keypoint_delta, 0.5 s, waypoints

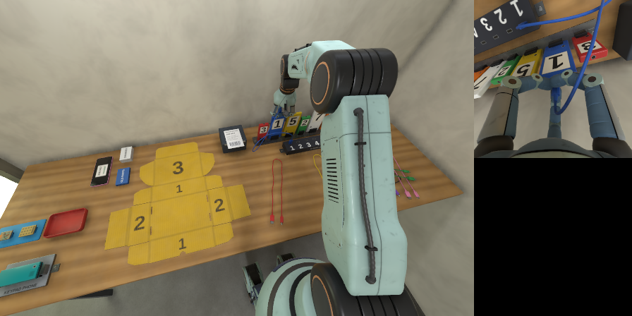R 201 564 648, 5 98 17, -82 -6 58, 3, tips 0 -7 132, 9 -2 131, -6 9 132. Base. Camera 1509, 0 81 58, 100 0 0

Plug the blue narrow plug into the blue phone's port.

R500505502504500494494500496t500514490i479496485m514486485
